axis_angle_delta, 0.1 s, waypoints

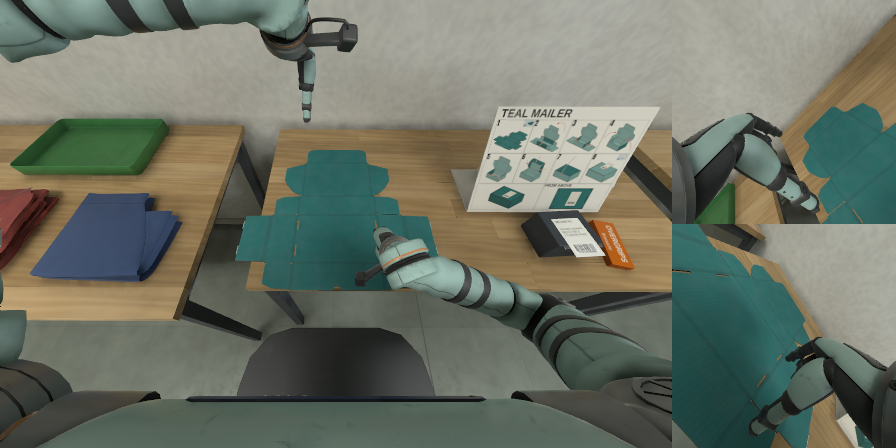R 362 -111 86, 5 -11 -99, 99 10 4, 60, tips 13 -11 103, 13 88 104, 5 37 62. L 534 50 367, -1 1 -100, -100 0 1, 61, tips 13 11 103, 13 -89 104, 5 -37 63. Base. Head 0 52. Camera 122 0 595, 53 0 -85, 0 -100 0

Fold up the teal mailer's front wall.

right position: -0.8 3.4 1.6; rotation: 0.60 -0.68 -0.42 6.6; gripper: 6.1; thumb: 0.0 0.0 0.0; index: 0.1 0.1 0.0; middle: 0.0 0.0 0.0
left position: 0.0 0.0 0.0; rotation: -0.64 -0.77 -0.03 0.4; thumb: 0.0 0.0 0.0; index: 0.0 0.0 0.0; middle: 0.0 0.0 0.0
base: 0.0 0.0 0.0
head: -0.4 -0.3
